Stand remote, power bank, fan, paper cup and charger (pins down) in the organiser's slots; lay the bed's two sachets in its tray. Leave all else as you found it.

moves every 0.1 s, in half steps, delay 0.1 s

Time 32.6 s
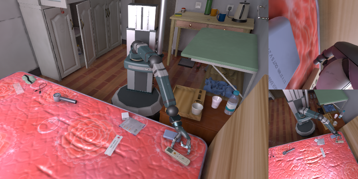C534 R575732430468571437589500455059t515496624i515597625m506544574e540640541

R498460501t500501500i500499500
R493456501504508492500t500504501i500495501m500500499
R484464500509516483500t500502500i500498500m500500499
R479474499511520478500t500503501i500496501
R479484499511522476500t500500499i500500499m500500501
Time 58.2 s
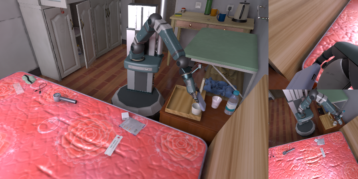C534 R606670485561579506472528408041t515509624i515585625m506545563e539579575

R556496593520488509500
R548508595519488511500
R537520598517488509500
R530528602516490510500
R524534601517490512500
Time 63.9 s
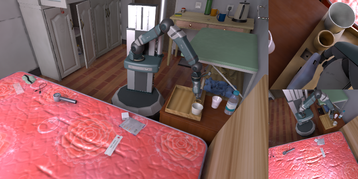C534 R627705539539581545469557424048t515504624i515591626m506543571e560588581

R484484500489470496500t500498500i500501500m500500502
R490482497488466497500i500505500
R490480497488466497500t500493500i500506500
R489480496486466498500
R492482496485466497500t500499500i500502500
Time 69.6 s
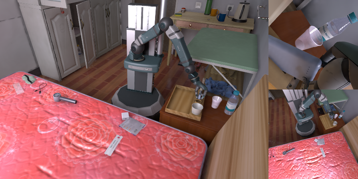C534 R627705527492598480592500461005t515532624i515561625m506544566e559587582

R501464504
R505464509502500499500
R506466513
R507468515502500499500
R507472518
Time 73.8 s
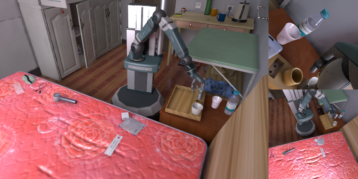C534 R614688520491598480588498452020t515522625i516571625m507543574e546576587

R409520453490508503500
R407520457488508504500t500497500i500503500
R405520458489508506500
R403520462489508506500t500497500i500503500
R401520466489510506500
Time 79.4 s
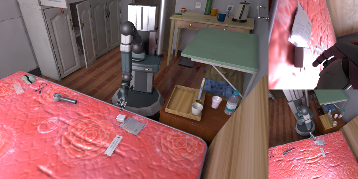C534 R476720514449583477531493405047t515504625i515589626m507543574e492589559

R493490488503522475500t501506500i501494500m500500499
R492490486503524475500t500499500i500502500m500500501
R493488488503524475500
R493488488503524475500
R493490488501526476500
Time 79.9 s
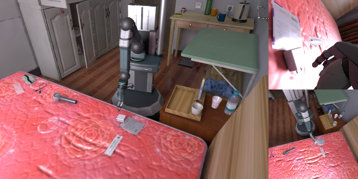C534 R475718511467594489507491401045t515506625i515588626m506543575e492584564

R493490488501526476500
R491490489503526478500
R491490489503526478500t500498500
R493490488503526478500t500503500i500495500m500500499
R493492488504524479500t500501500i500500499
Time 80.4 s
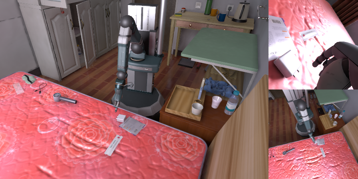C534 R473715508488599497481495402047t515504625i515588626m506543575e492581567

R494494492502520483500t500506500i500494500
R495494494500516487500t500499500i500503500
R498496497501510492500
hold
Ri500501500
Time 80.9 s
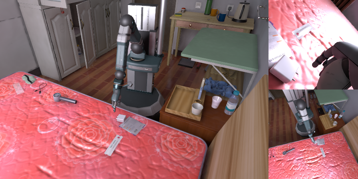C534 R473714507500600500466500406045t515506625i515588625m506544574e491581568

hold
R500502497
R514510486499498498500
R530518471498498494500
R546530458497498492500
R551538455497498492500
R539546466498498494500
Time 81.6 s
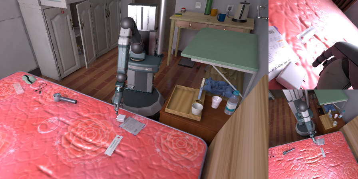C534 R479718501503600499467500406046t515505625i515588625m506543574e493584563

R523552481
R512552493
R504546499
R501526502
R501508502500500500500
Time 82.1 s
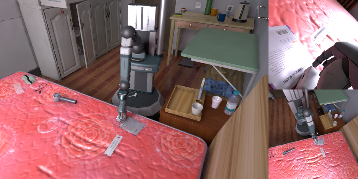C534 R485731496506600498468500405046t515505625i515588625m506543574e494595553

hold
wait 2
Rt500501500i500497500
Rt500502500i500495500
Ri500495500
Rt500503500i500495500
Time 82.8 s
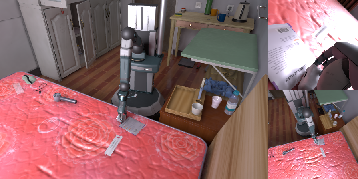C534 R485732496506600498468500405043t515506625i515585625m506543574e494596553

Ri500495500
Ri500495500
Rt500502500i500495500
Rt500503500i500495500
Ri500495500
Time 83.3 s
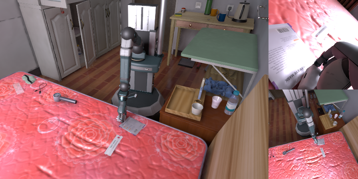C534 R485732496506600498468500405036t515509625i515578625m506543574e494596553

Rt501503500i500495500
Rt501500500i500499500
Rt500502500i500497500m500500499
Rt499504499i500496499m500500497
hold
Rm500500497
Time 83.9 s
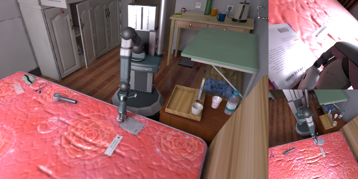C534 R485732496506600498468500405034t515510625i515574626m506544573e494596553

Rt500504500
hold
hold
R500476500
R502450499
R513436494499500498500
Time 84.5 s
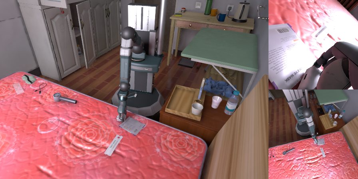C534 R485730496506600498468500405034t515511624i515574625m506544570e494595554

R532432485496498495500
R554436478495496494500
R573444470493496491500
R585448466491496489500
R590450469491494489500
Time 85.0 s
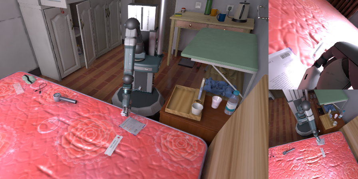C534 R496713491511599494470497405033t515511624i515574625m506544570e501584562

R593452475491494489500
R595452478492494486500
R597452481492494486500
R598454486494494487500
R598454488494494487500
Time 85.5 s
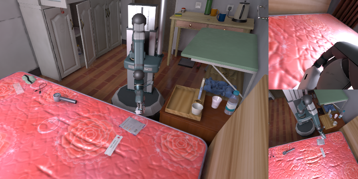C534 R521699484522597487474493404033t515511624i515574625m506544570e512578568

R599454493493494485500
R600454497493494485500
R598456501496494485500
R601458504496494485500
R601460509496492485500
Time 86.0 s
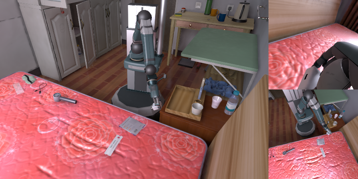C534 R548687482536592484478491403033t515511624i515574625m506544570e520574574

R601462511498492484500
R602464516498492484500
R601468521498492484500
R601472524499492483500
R602476529500492484500
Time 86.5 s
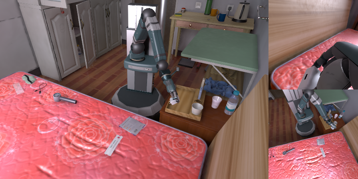C534 R576676486549585484484491402033t515511624i515574625m506544570e528573579

R603480533500492484500
R601486537502492483500
R599494541502492483500
R597508545502490483500
R595520549502490483500
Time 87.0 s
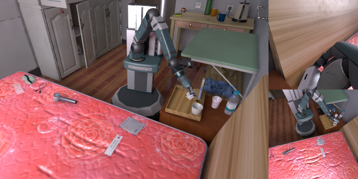C534 R603672495563577490491494401033t515511624i515574625m506544570e536573582

R590532549503490485500
R584544548503492485500
R578552550503492485500
R571554551504492486500
R558558544504494489500
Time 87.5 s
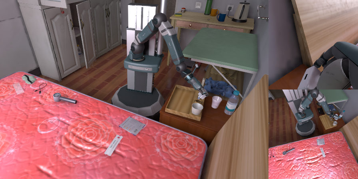C534 R627681508574567497498498400033t514511624i515574625m506544570e549581580

R543564532502494493500
R523566520
R506558508500496503500
R499534506498494514500
R498508507497488522500
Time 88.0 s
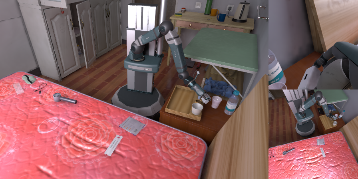C534 R637698516577564502503500400033t514511624i515574625m506544570e559592575

R495494507497484528500
R495492507496482531500
R496494508496480531500
R496496508495478529500
R496494508492476529500
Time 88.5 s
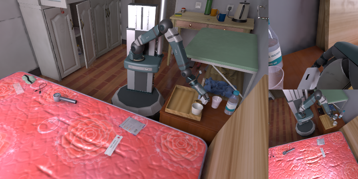C534 R636699518557582510518499402033t515511624i515574625m506544570e558589577

R495496509492476529500
R493496508493476526500
R493496508490474523500
R495496509489472522500
R495498509489472522500
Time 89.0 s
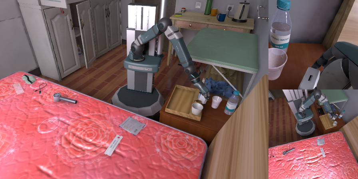C534 R633699520531594513541499409033t515511624i515574625m506544570e557587579

R493498508489472522500
R492498509488470520500
R492500509487470518500
R492500509485470517500
R492498506484470515500
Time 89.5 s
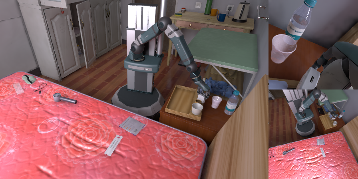C534 R630699523509599507565499424033t515511624i515574625m506544570e556586580

R491498507484470515500
R491500507484472515500
R492500506483472514500
R491500505482472512500
R491500505483472511500
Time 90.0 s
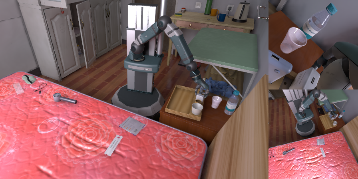C534 R628699524495600491584499445033t515511624i515574625m506544570e556584582

R491500505485476510500
R492500503488482507500
hold
R499498498498498501500
hold
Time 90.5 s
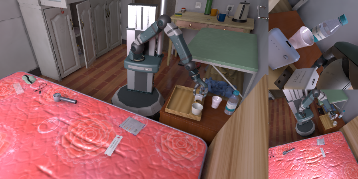C534 R625699524491597478593500462033t515511624i515574625m506544570e555583583

hold
R502502512498502494500
R503504523494502487500
R503504526493502485500
R503504523494502487500
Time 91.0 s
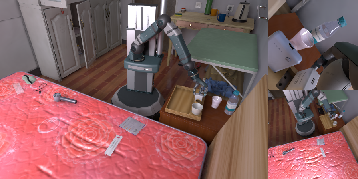C534 R626699527495597476592495462033t515511624i515574625m506544570e555583584

R502502516
R502500506500500497500
hold
R500498500
R500500500498498501500t499505500i501495500m500500499
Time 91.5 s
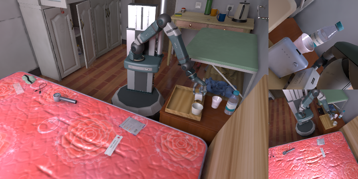C534 R627700530501596474591488461033t515511624i515574625m506544570e556582585

R503504500494492505500t499506500i501494500m500500498
R507508502489484509500
R509510505486482508500m500500498
R509512505486482508500
R505512503492488506500t501506500
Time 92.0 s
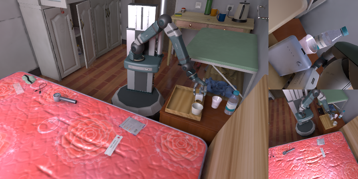C534 R628701530500594467595490471033t514511624i515574626m506544568e557583585

R501510502498498501500
R500506503505506496500
R498502504511512494500
R493500501514516492500
R490500497514518492500
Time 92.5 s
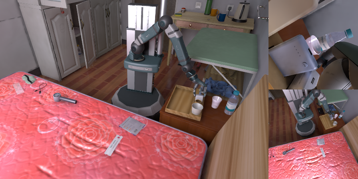C534 R628704531500594467595491472033t514511625i515574626m506544567e558585584

R493504498509512495500
R497506500
R499506498
R500506497501500502500
R502504493505500506500
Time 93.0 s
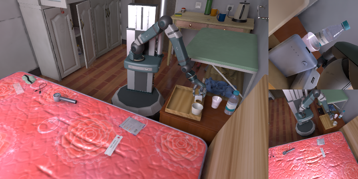C534 R627705531501596474592489463033t514512625i515575626m506544567e558585584

R504502489509500511500
R507500487510500515500
R507498487508500514500
R504500492506500508500
R500502497
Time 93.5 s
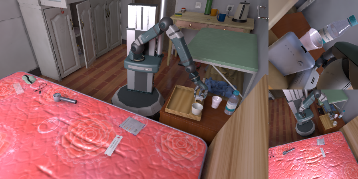C534 R628706528491598480593501462033t514512625i515575626m506544567e559587582

hold
hold
R500504500t501507499i501491498m500501499
R498510501499500498500t501510499i501488497m500501498
R498512501t501511499m500501498
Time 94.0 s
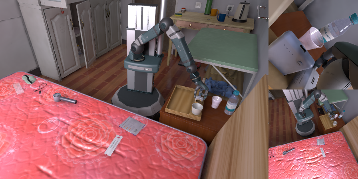C534 R629706528490598481593503462033t515511625i515574626m506544567e560588582

R498510501497498500500t501513499i501489498m500500497
R500506500m500500498
R498502501500500500500
hold
R500502500
Rt501509500i501491499
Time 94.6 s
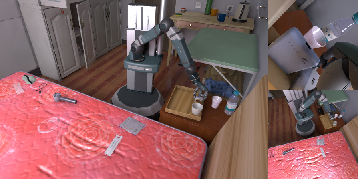C534 R628708528490598480593501463033t515511624i515573625m506545563e560589581

Rt500503500i500497500
R500500500t500499500i500501500
Rt500497500i500503500
Rt500495500i500505500
Rt500491500i500514500m500499505
R500498500t500496500i500511500m500500506
R500492500t501500500m500500506
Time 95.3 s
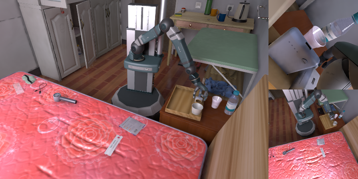C534 R628708528490598480593502463045t515504625i515584626m506544566e560589581

R498484501t501503500m500500506
R497464500
R496446498m500500503
R488442494500502500500m500500502
R477446490500504500500
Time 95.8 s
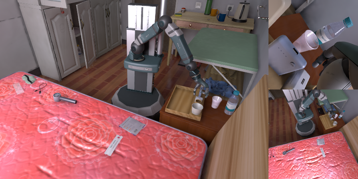C534 R628699528491598480593501462045t516506625i515587625m506544573e557584583

R471452490500506500500
R473460488500506500500
R483478491
hold
hold
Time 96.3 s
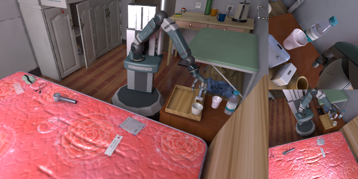C534 R622690525490598480591501459045t516506625i515587625m506544574e550578587

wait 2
Rt500498500i501503500m500500504
Rt500493500i502509500m499501520
Rt500486500i504514500m498522542
Rt500485499i505514499m498555545
Rt500489498i504509498m499553528
